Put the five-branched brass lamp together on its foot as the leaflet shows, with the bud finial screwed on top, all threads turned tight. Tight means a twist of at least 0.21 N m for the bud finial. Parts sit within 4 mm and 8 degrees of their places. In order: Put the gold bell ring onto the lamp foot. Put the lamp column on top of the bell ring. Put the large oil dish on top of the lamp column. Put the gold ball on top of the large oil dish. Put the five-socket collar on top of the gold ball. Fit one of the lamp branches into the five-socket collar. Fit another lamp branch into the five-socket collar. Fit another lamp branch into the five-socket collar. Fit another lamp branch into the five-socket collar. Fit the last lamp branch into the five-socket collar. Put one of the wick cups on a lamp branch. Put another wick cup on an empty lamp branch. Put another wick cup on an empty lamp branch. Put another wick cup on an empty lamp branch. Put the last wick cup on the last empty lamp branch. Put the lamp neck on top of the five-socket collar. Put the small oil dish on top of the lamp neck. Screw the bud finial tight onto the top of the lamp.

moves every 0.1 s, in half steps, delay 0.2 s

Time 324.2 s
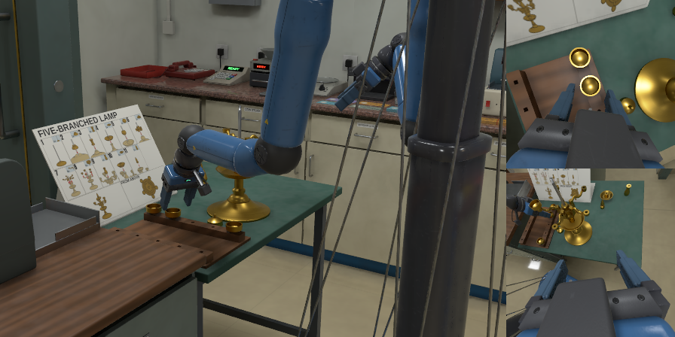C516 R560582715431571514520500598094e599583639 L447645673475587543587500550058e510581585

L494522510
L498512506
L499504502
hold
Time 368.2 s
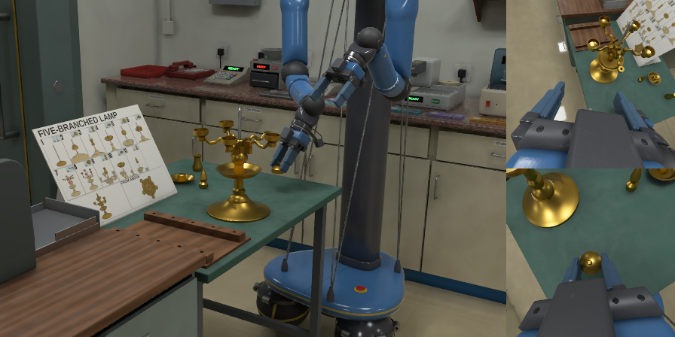C516 R521643758452582468445500583039e538582855 L551581720442571460443500582094e618583802

B502495504
B502494505
B502494506
B502493507
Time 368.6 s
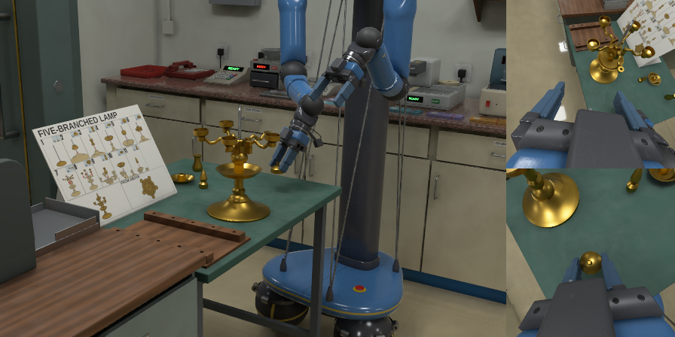C516 R519643758453582467444501583039e536582856 L549581721442571459442500582094e617583803

B502493507
B502492507
B503491508
B504491509
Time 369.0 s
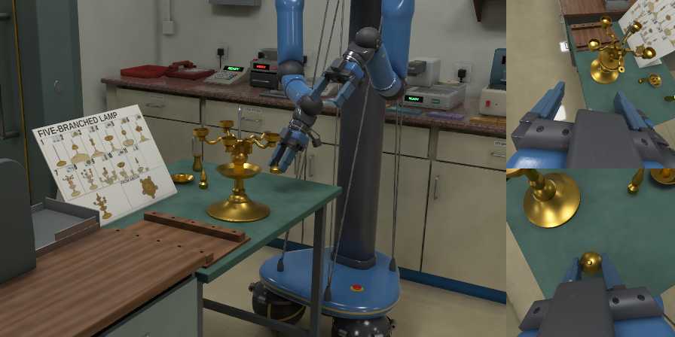C516 R519643758454582467442500581039e533582856 L550581722443571458441500581094e615583806

B503491509
B503490509
B503490509
B504490509
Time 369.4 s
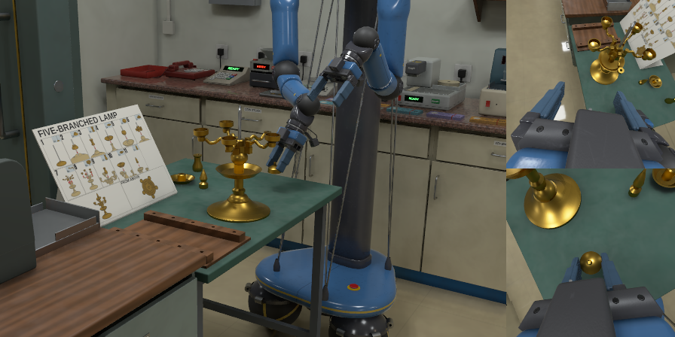C516 R517643758455582465440500580039e529582856 L549581722444571457439500579094e612583808

B503490510
B503490510
B503490509
B504490509
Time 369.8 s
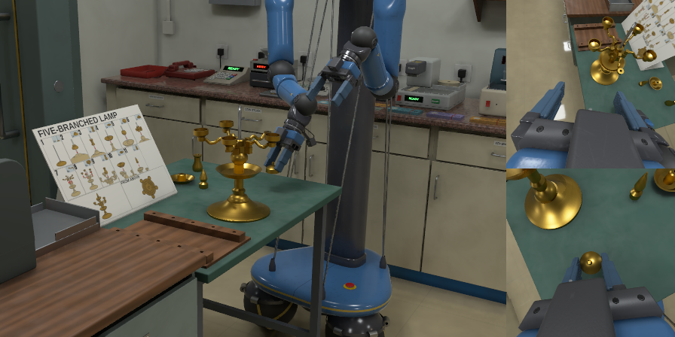C516 R516643758456582464437500578039e525582856 L548581723446571455436500577094e609583811

B503490510
B503491509
B503491508
B503492508
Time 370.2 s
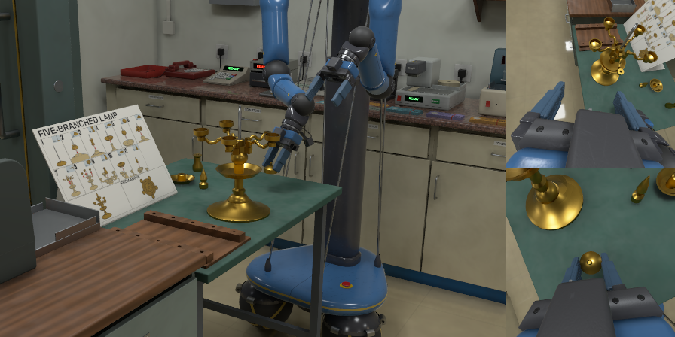C516 R514643758457582463435500576039e520582856 L548581724447571453434500575094e606583813

B503492508
B503493507
B502493506
B502494505
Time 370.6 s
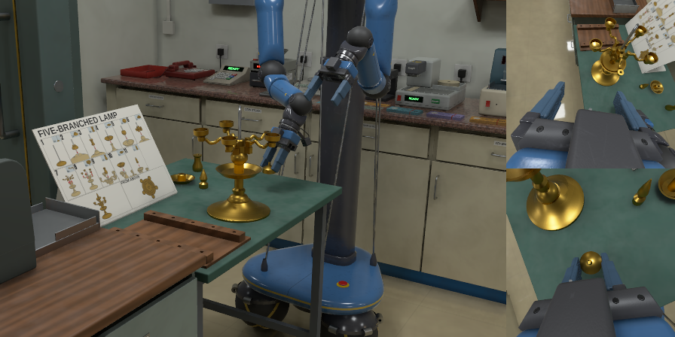C516 R513643757457582462433500575039e517582856 L547581724448571452432500574094e603583815

B502495505
B501496505
B501496504
B501497502
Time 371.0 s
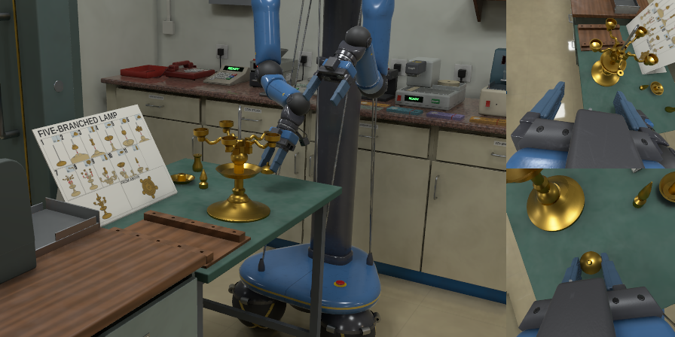C516 R512643757458582461432501574039e514582856 L547581725449571451431500572094e602583816

B501498502
hold
hold
hold
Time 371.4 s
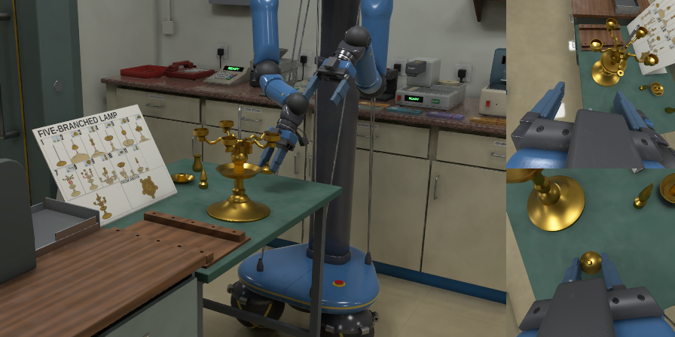C516 R512643757459582461432500573039e513582856 L547581725449571451430500572094e601583816

hold
hold
hold
hold
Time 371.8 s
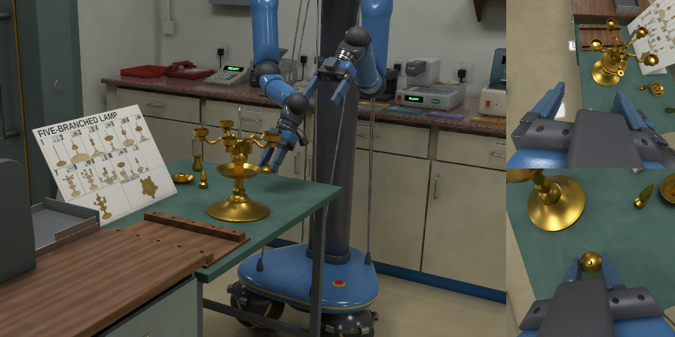C516 R512643757458582461432500573039e513582856 L547581725449571451431500572094e601583816

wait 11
R497502503503504497500
R495504503508510491500
R492508506514518483500
R489510509519524474500
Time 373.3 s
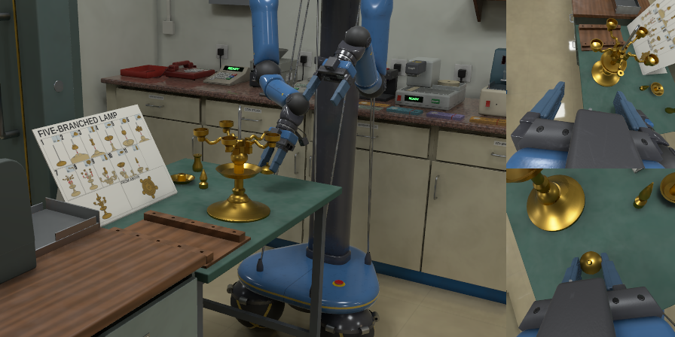C516 R511643757459583463433501575039e513582854 L547581725449571451431500572094e601583816

R490512512523532467500
R492512512525536461500
R494510510522536458500
R497508510519538456500
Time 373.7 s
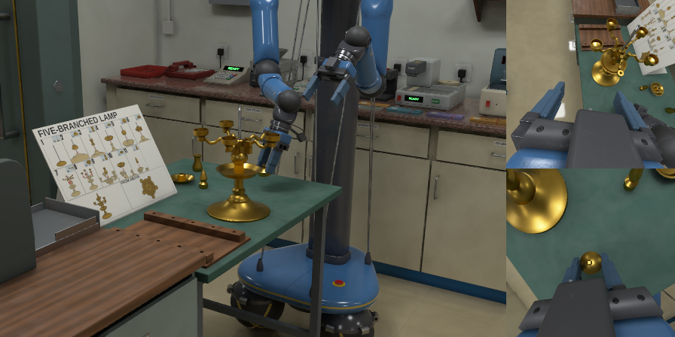C516 R509646759473595483450501587039e512580846 L547581725449571451431500572094e601583816

R498506509515538455500
R499504504512538455500
R500504503509538452500
R500502503506536453500
